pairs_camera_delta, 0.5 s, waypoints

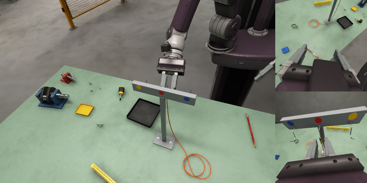R 106 3 631, -18 97 -15, -95 -13 30, 24. L 490 -17 657, -61 70 38, -33 -66 68, 94. Camera 752, -13 -68 -72

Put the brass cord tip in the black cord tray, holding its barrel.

R: position x=+3 y=-16 z=+3 rotation rx=+0.0 ry=-0.1 rz=+0.0 grip=+16 | L: position x=+0 y=+0 z=+0 rotation rx=+0.0 ry=+0.0 rz=+0.0
